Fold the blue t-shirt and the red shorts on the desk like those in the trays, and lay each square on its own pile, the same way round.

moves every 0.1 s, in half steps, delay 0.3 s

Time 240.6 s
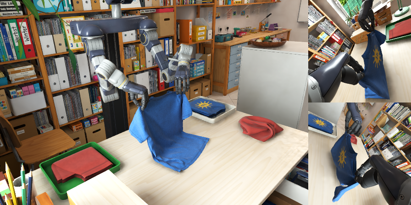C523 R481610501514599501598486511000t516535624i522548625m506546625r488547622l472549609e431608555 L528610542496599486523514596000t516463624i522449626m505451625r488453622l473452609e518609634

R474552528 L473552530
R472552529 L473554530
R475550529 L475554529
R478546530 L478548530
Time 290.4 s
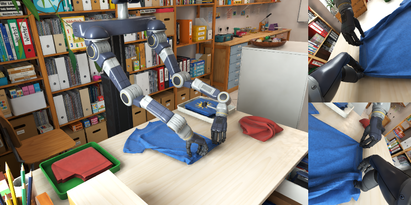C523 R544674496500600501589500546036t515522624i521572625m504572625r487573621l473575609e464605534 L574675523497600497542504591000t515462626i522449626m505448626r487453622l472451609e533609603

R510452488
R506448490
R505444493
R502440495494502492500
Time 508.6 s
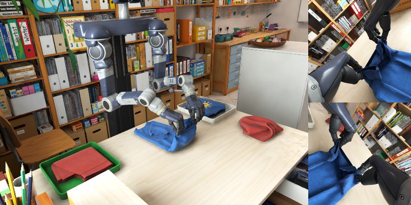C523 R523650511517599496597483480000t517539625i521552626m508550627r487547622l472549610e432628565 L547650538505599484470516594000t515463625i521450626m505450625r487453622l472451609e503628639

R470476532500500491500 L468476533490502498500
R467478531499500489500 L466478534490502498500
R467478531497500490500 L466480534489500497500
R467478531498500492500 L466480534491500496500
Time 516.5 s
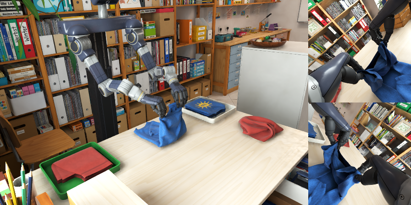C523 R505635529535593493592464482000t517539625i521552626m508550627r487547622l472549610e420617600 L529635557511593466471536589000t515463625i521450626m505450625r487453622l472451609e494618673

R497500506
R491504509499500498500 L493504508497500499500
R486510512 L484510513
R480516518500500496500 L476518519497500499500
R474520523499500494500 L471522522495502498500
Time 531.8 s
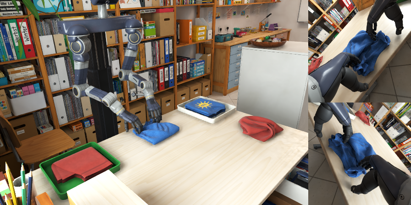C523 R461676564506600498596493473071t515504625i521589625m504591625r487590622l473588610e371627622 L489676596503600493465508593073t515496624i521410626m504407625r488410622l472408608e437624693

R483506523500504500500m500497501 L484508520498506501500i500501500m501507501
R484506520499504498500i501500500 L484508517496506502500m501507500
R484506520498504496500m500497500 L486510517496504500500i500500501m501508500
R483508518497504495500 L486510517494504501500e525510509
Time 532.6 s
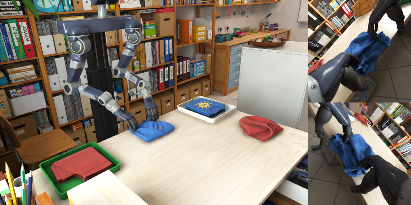C523 R454677572512599496594487468070t515504625i521589625m504589625r487590622l473588610e356623625 L485677602505599486470515594071t515496624i521411626m504409625r488410622l472408608e427620697

R486510517496502488500 L490512515490504498500
R489510513495502491500i499500500 L490512512491504500500
R491508509496502493500 L492512511494504501500
R493506508 Li500499499
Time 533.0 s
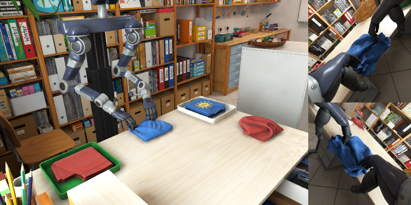C523 R452678575521597492592477467070t515504625i521589625m504589625r487590622l473588610e348619626 L483677604507597477474524594070t515496624i521411626m504411625r488410622l472408608e426619702

hold
Ri501499500 Lm500506501
hold
Li500500501
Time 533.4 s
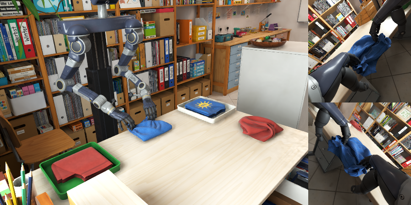C523 R450678576526596490590472466070t515504625i520590625m504589625r487590622l473588610e344617626 L483678605507596473476528593070t515496624i521411625m504411625r488410622l472408608e427618706

Lm500506500
hold
R497506504499500498500 L495510507500500500500i500501500
R497506504498500496500 L495510507497500499500m500505500
R497506506497500495500 L493512508494502501500
R497508506496500493500 L493512508491504500500
R498510508496500488500 L491512509490504498500
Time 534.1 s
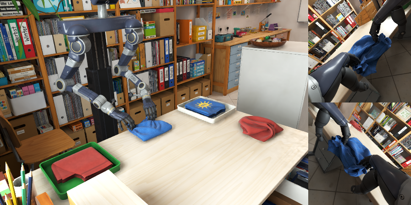C523 R450678576527596490590471466070t515504625i521589625m504589625r487590622l473588610e344617625 L483678605508596472476529593070t515496624i521410626m504411626r488410622l472408608e427618706

R496510509496500488500 L491514509487502498500
R495510507494500489500 L491514509487502498500
R495510507493500488500i499500500 L492516511487502498500m500505499
R495510507495500487500 L492516511487502498500
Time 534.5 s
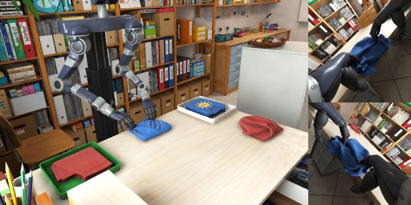C523 R450679577533594488588465467070t515504625i521589625m504589625r487590622l473588610e341615622 L482679605509594466477535591070t515496624i521411626m504411626r488410622l472408608e429618710

R497508506495500487500 L492518511487502498500m501504499
R496508505494500489500 L494518510487502498500e516512487
R497508506494500489500 L496516509487500498500m501503500e507512480
R497510506495500487500m501497500e518504449 L496514509487500498500e502512474
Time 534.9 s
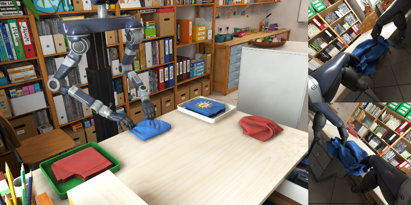C523 R450680577541590485584456468070t515504625i521589625m504590625r487590622l473588610e336612612 L481680606510590458479543588070t515496624i521411626m503411625r488410622l472408608e435618716

R497510506495500487500i501499500 L495514507486500496500e500510470
R498508505495500487500 L495514507486500496500m500503501
R499508507495500487500 L495512507487500498500
R498508508493498488500m500497500 L494512506487500498500m500503501
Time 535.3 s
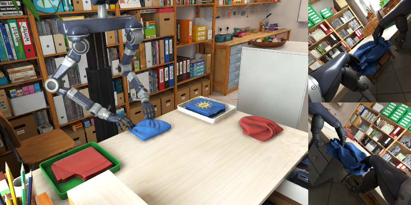C523 R449681578550584481579446470070t515504625i520590625m504590625r487590622l473588610e336610604 L481681606512584448480554582070t515496624i521411626m504412625r488410622l472408608e432618715

R498508508494498489500 L494512506487500498500
R499506507497500490500 L497510506490500498500
R498506505498500492500 L496510505493500499500m501503500
hold
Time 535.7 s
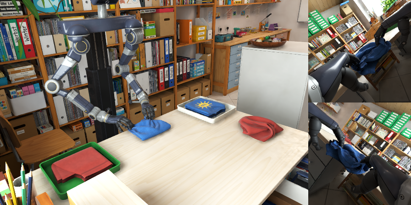C523 R449682578558578478573438473070t515504625i521589625m505589625r487590622l473588610e338611600 L480682606515578439482562576070t515496624i521411625m504411626r488410622l472408608e428617710

Rm499497500 Lm501504499
R500502504
hold
Rm500497500
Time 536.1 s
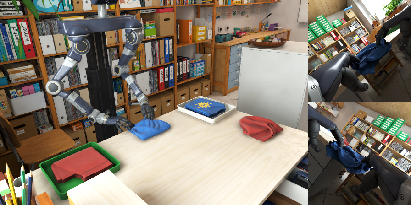C523 R449683579563574477569433474070t515504625i521589625m504589625r487590622l473588610e339611599 L480682606516574435482567572071t515496624i521410625m504410626r488410622l472408608e427618708

Ri499499500 L500504504500500500500m500504500
L499506503499500498500
L499506503497500499500
L497508504493502499500
Rm501497500 L497510504490502498500
L498510501487500498500m500504500
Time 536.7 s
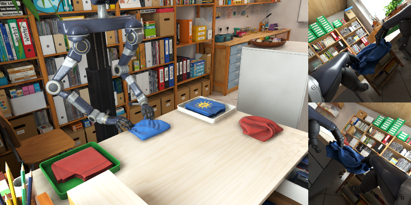C523 R449683579563574477570433474070t515504625i521589625m504589625r487590622l473588609e339611599 L480683606516574434483568572071t515496624i521410625m504410625r488410622l472408608e427618708

Ri501499501 L498510501487500498500
L498510501489500497500
L498510501489500497500m500504500
Ri500499500 L498510501487500498500
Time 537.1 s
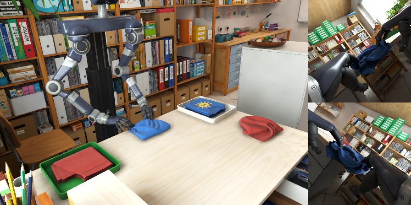C523 R449683579563574477570433474070t515504625i520589625m504589625r487590622l473588609e339611599 L480683606517567428484574565071t515496624i521410625m504411625r488410622l472408608e428619705

L500508500487500498500i500501500
L498510501487500498500
L498510501489500497500
Rm500497500 L499508503489500497500
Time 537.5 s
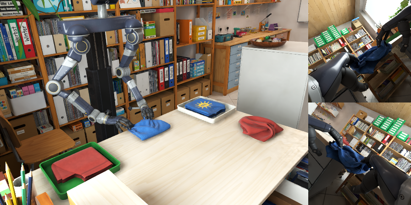C523 R449683579563574477570433474070t515504625i521589626m504589625r487590622l473588609e339611599 L480684605519560422486580558071t515496624i521410625m504411625r488410622l472408608e431621702

Ri500499499 L501506502492500498500e528514476
L499506503
hold
L499504503500502500500
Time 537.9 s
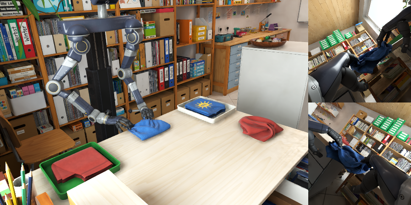C523 R449683579563574477570433474070t515504625i521589626m504589625r487590622l473588609e339611599 L480685605520552417488585551070t515496624i521411625m504410625r488410622l472408608e435623699

hold
Ri500497500r500499500l500502500 Lt500499500m500503500l500501500
Rt500504500i500493501m500494500r500495500l500498500 L498502501t500495500i500505500m500501500r500505500l500505501
R500498504m500495500 L498498501l500506501
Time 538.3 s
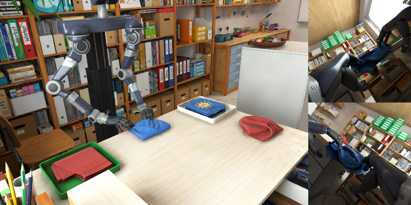C523 R449683579563574477570433474070t515504625i521589625m504589625r487590622l473588609e339611599 L480685604520551416488586550071t515496624i521411625m504410625r488410622l472408608e435623698

R502498504t500504500i500494500m500495500r500495500l499496500 L498496501t500495500i500505500m500501500l500506500
R502498504t500504500m500495500r500495500l499496500 L498496501t500495500i500505500r500505500l500504500
R502496504t500504500i500496500m500495500r500495500l500496500 L498496501i500505500r500505500l500504500
Rt500504500i500495500m500495500r500495500l500496500 L498496501t500496500i500505500r500505500l500505500
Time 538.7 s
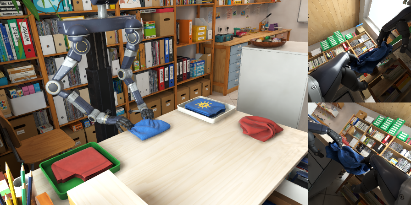C523 R450682579563574477569433474064t515507625i521585626m504587625r487586622l473587609e339611599 L480685604520551416488586550066t515492624i521413625m504410625r488413622l472413609e435623698

R502498504t500504500i500495500m500495500r500495500l500496500 L498496501t500496500i500505500r500505500
R502496504t500504500i500495500m500495500r500495500l500496500 L498496501t500496500i500505500r500505500l500504500
R502496504t500504500i500495500m500494500r500495500l500496500 L499494503t500496500i500505500r500505500l500505500
R502498504t500504500i500495500m500494500r500495500l500496500 L499494503t500497500i500505500r500505500l500505500
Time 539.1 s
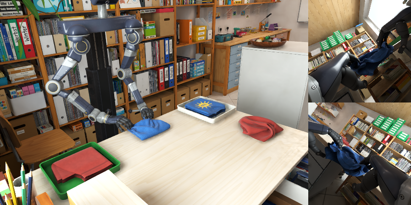C523 R450682579563574477570433474056t515511625i521582625m504584626r487580622l472581609e339611599 L479684604520551417488586550059t515488624i521417625m504410625r487417622l472420609e434623698

R502498504t500504500i500495500m500494500r500495500l500496500 L499496503t500497500i500505500r500506500l500505500
R502496504t500504500i500495500m500494500r500495500l500496500 L498496501t500497500i500505500r500506500l500505500
R500496504t500504500i500495500m500494499r500495500l500496500 L498494501t500496500i500505500r500506499l500505500
R500498504t500505500i500494500m500493499r500495500l500495500 L499494503i500506500r501506499l500505500
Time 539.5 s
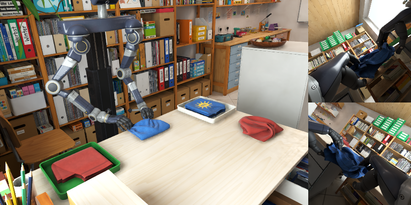C523 R451681579563574477570433474045t515517625i521576626m504578626r488573622l472575609e339611599 L479682603520552417488586550051t515483624i521423626m504411625r487423622l472426609e433623699

R503498505t500505500i500494500r500495500l500495500 L499496503t500496500i500506500r501506500l500505500
R503496505t500505500i500494500m500494500r500495500l500495500 L501496502t500496500i500506500r500505500l500505500
R502496504t500505500i500494500m500495500r500495500l500494500 L499496503t500496500i500506500r500505500l500506500
R502498504t500505500i500493500m500494500r500495500l500494500 L498496501t500496500i500507500r500506500l500506500
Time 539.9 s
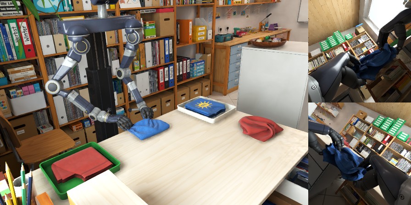C523 R451680579563574477570433474034t515522625i521570626m504572625r488566622l472570609e338611600 L479681603520551417488586550044t515479624i521428626m504411625r487429622l472433609e432622699

R502498504t500505500i500493500m500494500r500495500l500494500 L498496501t500496500i500507499r500506500l501506500
R502496504t500505499i500492499m500494499r500494500l501494500 L499494503t500496500i500508499r500506499l501506500
Rt500505500i500492499m500493499r500494500l501494500 L499496503t499496500i500507499r500507499l500506500
R500498504t500505500i500492499m500494499r500494500l500494500 L498496501t499496500i500506500r500506499l500505500
